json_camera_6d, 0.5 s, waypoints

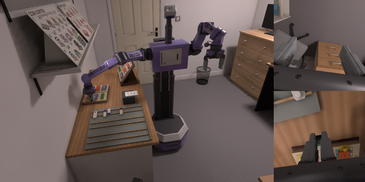R -395 78 1501, 8 86 51, -100 10 -2, 12. L 496 -153 1120, 8 86 51, 99 -13 7, 94. Base. Camera 884, -8 -86 -51
{"right": {"position": [-0.395, 0.078, 1.501], "rotation": [0.063, 0.502, -0.862, -0.995, 0.098, -0.015], "gripper": 0.012}, "left": {"position": [0.496, -0.153, 1.120], "rotation": [-0.129, -0.494, 0.860, 0.989, -0.132, 0.072], "gripper": 0.094}, "base": [0.000, 0.000, 0.000]}

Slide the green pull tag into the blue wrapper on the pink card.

{"right": {"position": [-0.391, 0.119, 1.520], "rotation": [0.054, 0.504, -0.862, -0.995, 0.095, -0.007], "gripper": 0.010}, "left": {"position": [0.496, -0.153, 1.120], "rotation": [-0.129, -0.494, 0.860, 0.989, -0.131, 0.073], "gripper": 0.094}, "base": [0.000, 0.000, 0.000]}
